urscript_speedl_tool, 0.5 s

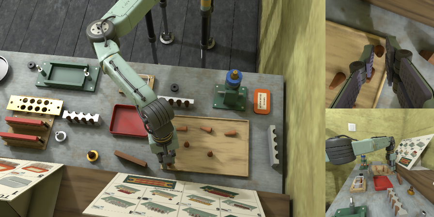R -69 1071 280, 5 96 -26, -98 0 -18, 16. Camera 1130, -7 92 40, 100 8 0

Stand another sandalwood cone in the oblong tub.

speedl(in_tool([0.008, 0.000, -0.033, 0.00, 0.00, 0.00]), a=5)
rq_move(245)
